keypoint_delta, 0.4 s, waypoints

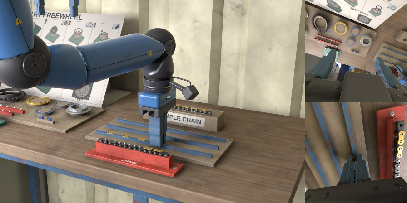R 14 393 909, 0 100 0, -46 0 -89, 9. L -265 127 1184, 0 100 0, 95 0 -30, 94. Base. Camera 420, 0 31 95, 100 0 0

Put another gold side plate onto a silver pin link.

R500490499497500496502500504 B500500500
